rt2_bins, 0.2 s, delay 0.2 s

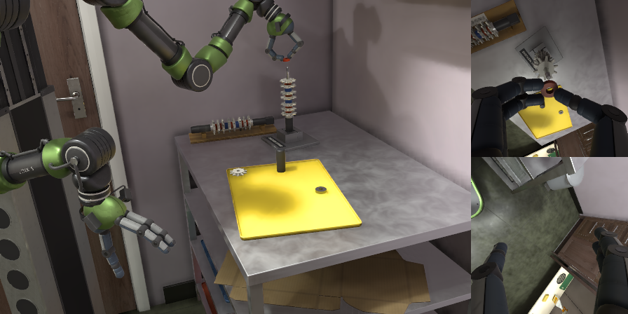R 304 -238 904, 57 -6 -82, 82 -7 57, 126, tips 0 -75 146, 12 74 147, -12 74 147. L 485 645 1102, 15 -1 -99, 99 -5 15, 12, tips 0 14 128, 12 -16 131, -12 -14 130. Base. Camera 699 -939 1435, -24 89 -39, 97 22 -7

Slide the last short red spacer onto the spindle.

0 128 128 128 128 128 128 0 128 128 128 128 128 128 128 128 128 128 128 123 128 128 128 255 128 128 128 128 128 128 128 128 128 128 128 128
